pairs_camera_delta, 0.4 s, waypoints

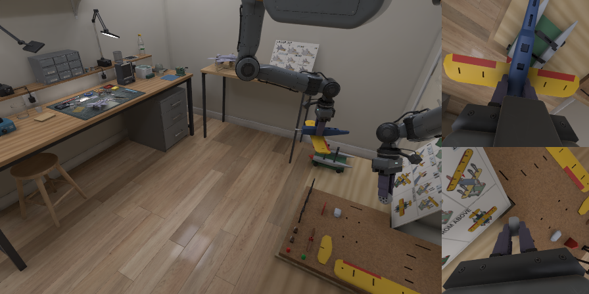R 571 158 860, -1 99 12, -88 5 -48, 19. L 455 -76 1158, -2 84 55, -12 54 -83, 32. Base. Camera 1534, 1 -84 -55

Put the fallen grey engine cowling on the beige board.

R: position x=-61 y=+51 z=-47 rotation rx=-11.5 ry=-27.0 rz=+6.6 grip=-19 | L: position x=+56 y=+36 z=-35 rotation rx=-0.2 ry=+17.0 rz=+10.5 grip=-10 | base forward=+0 left=+0 turn_left=+0.0
